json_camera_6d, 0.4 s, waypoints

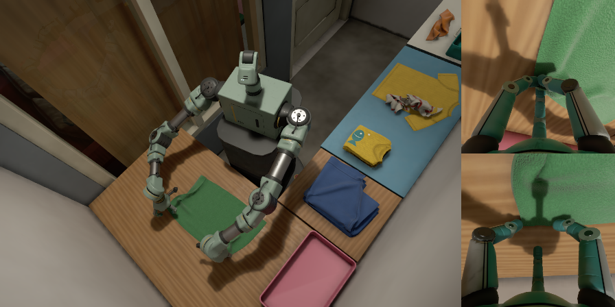R -336 296 1485, 6 54 84, 20 82 -54, 57, tips 0 -37 147, 31 18 147, -32 18 147. L -39 484 1350, 16 45 88, -24 -84 48, 1, tips 0 7 145, 2 -4 145, -15 -3 146. Base. Camera 2204, -16 -45 -88
{"right": {"position": [-0.336, 0.296, 1.485], "rotation": [0.978, -0.202, 0.057, 0.201, 0.820, -0.536], "gripper": 0.057, "thumb": [0.000, -0.037, 0.147], "index": [0.031, 0.018, 0.147], "middle": [-0.032, 0.018, 0.147]}, "left": {"position": [-0.039, 0.484, 1.350], "rotation": [-0.958, 0.286, 0.026, -0.239, -0.845, 0.478], "gripper": 0.001, "thumb": [0.000, 0.007, 0.145], "index": [0.002, -0.004, 0.145], "middle": [-0.015, -0.003, 0.146]}, "base": [0.000, 0.000, 0.000]}

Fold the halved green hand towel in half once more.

{"right": {"position": [-0.332, 0.307, 1.497], "rotation": [0.980, -0.191, 0.059, 0.193, 0.822, -0.536], "gripper": 0.056, "thumb": [0.000, -0.037, 0.147], "index": [0.032, 0.018, 0.147], "middle": [-0.031, 0.018, 0.147]}, "left": {"position": [-0.039, 0.484, 1.350], "rotation": [-0.957, 0.290, 0.032, -0.241, -0.847, 0.474], "gripper": 0.031, "thumb": [0.000, -0.018, 0.128], "index": [-0.026, 0.016, 0.116], "middle": [0.020, 0.012, 0.120]}, "base": [0.000, 0.000, 0.000]}
